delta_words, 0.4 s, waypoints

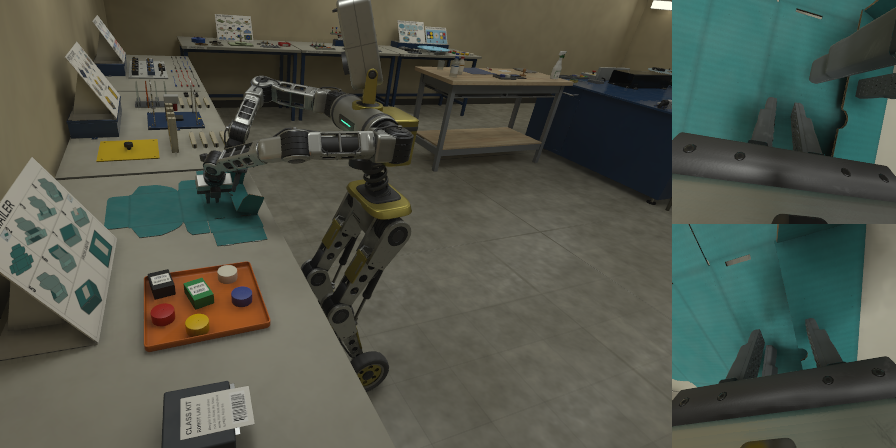R -340 668 1361, -24 97 -9, 90 26 36, 51. L -371 690 1300, -21 86 47, 92 1 39, 19. Base. Camera 708, 4 50 86, 100 -9 0

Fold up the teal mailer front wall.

R right 20 up 36 away 9 tipnear 4 tipleft 9 close 1 L right 4 down 13 near 1 tipnear 1 cw 1 tipright 1 open 1 B500500500
